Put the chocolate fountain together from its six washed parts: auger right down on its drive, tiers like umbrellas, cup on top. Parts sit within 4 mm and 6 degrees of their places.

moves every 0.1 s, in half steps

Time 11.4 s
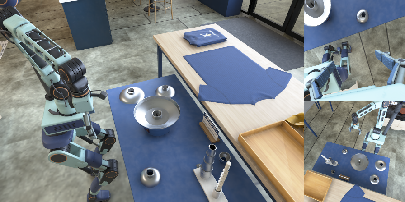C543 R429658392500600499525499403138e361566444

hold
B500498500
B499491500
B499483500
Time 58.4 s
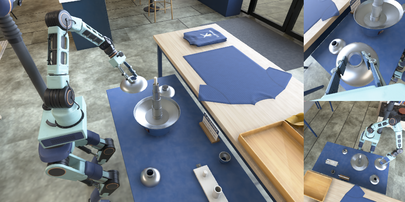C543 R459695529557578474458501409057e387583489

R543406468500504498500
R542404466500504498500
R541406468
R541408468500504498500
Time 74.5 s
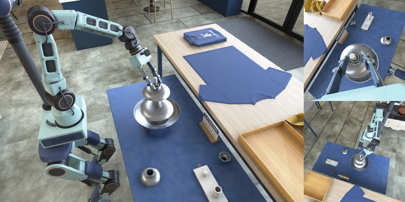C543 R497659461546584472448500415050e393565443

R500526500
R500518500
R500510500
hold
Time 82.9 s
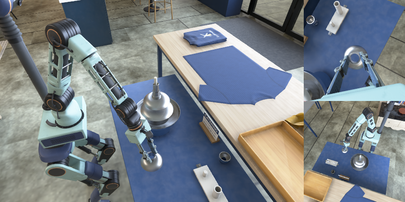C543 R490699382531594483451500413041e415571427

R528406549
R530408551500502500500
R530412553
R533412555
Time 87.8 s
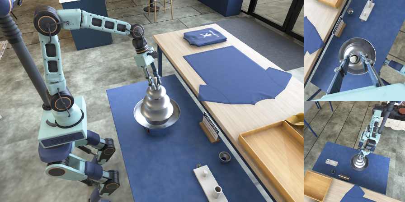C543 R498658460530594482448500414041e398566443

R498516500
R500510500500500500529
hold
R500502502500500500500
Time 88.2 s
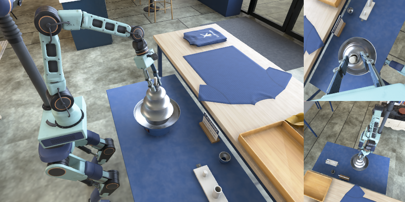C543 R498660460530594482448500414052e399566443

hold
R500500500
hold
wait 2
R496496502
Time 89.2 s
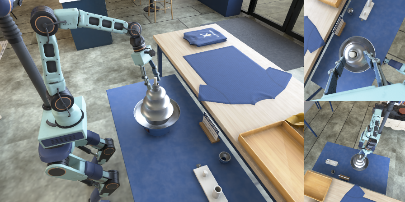C543 R494655463530594482448500414070e395565441

R484458509
R500460500
R516460491500498500500
R537462476
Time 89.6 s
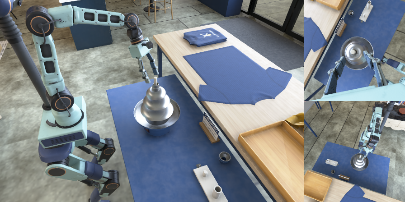C543 R493646463531593482449501414070e393565440

R554468463498498500500
R570478453498496498500
R578490446498494496500
R581502438498494494500
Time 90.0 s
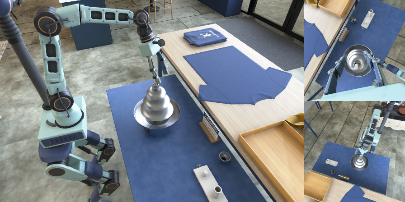C543 R508641453532593482452500413070e401566442

R581516438498492494515
R577530438498490494500
R575540438498490494500
R571548439498490492500
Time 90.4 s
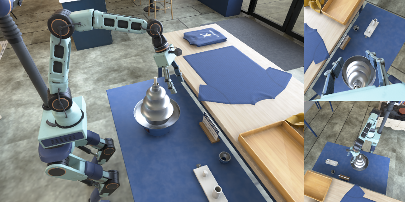C543 R525647439536592483457500409085e413570443

R565556443498490492500
R562562445498492492500e552524500
R562568447498492494500
R558572449496490494500
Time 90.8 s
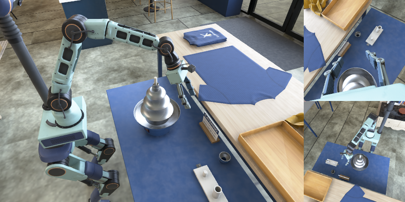C543 R539660427541590484464500407085e425576443

R554576449498490492500
R552576454498490492500
R550578454498490492500
R550580458500490492500
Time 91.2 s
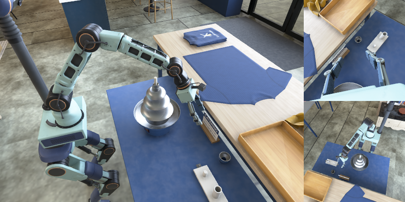C543 R551677416546588485471499404085e437584438

R550582458500490494500
R550582460498492494500
R550582460498492494500
R548582462500492494500
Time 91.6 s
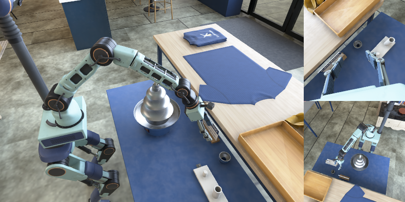C543 R562695407550586487477499403085e450595430

R548582462500494494500
R544574466500496496500
R539566472
R531552477500498498500
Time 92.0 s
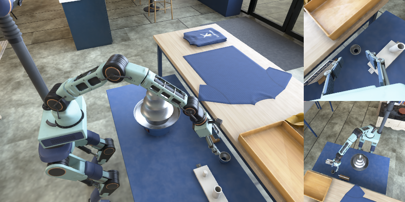C543 R572711398552585489480499402085e459611422

R525540485
R516522491
R508512496
R502504500
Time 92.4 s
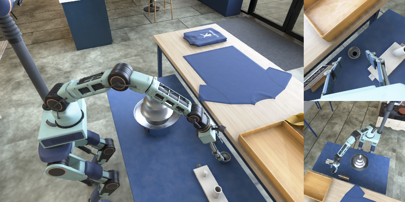C543 R576717396552585489481499402085e462617420

hold
R500500502
hold
hold
R502504500
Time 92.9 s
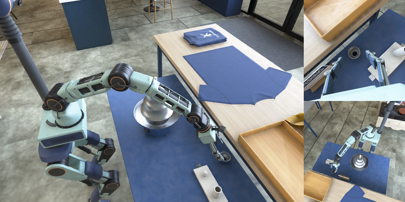C543 R576717396552584489481499402085e462618420

R506510500
R514524499
R520534499
R524540499502500498500
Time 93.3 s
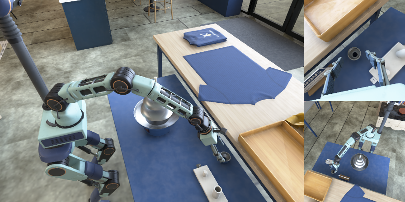C543 R578722396552585489481499402085e465623419

R524538497
R520534497
R516526497500500500468
R510514498
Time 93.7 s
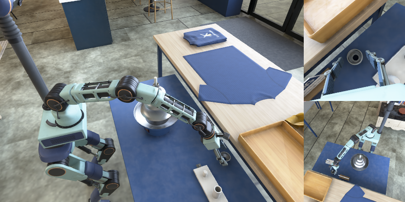C543 R583729395553584490481500402084e468633418

R504508498
R502502500
hold
hold
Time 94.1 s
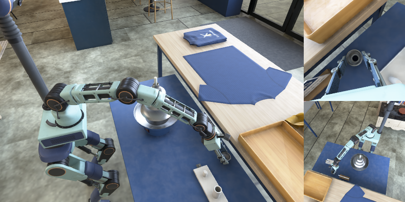C543 R583730395553584490481500402056e468635418

R500500500
R500500500500500500497
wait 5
Re500500508
hold
R500498500e503500512
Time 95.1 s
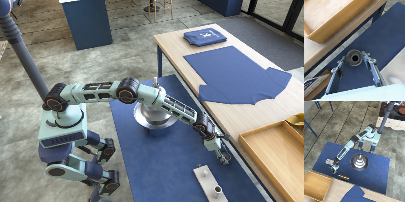C543 R583730395553584490481500402056e468635419

R500492498
R500478500
R498458500
R492436506
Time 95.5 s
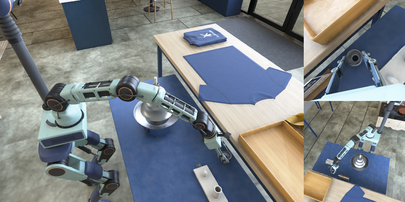C543 R583725395553584490481500402056e468632421

R483418513
R475408521
R467406530
R462410534
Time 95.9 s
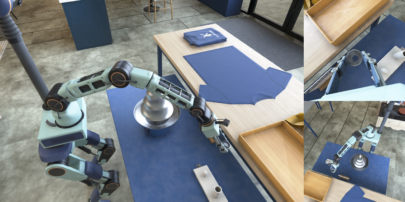C543 R578706399553584490481500402056e462614424

R458410538
R458410540
R458414542500498502500
R458414542
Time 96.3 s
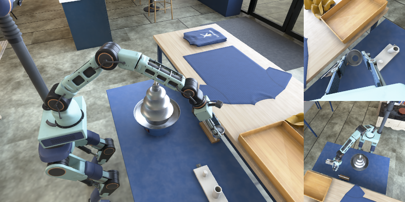C543 R569687408553584490482500402056e451597431

R458412542
R458414542
R458414542
R454414542
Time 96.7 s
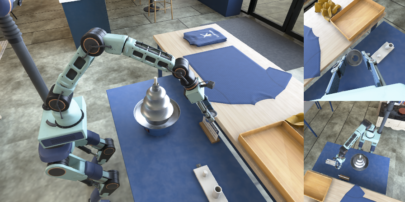C543 R559668417553584490482500402056e438584436

R452414542500498500500
R452418542
R450420542
R446422547
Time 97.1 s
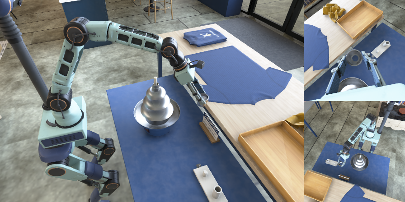C543 R548649427554584491483500401056e424575440

R442426547
R440428547
R436434547500498502500
R432438549
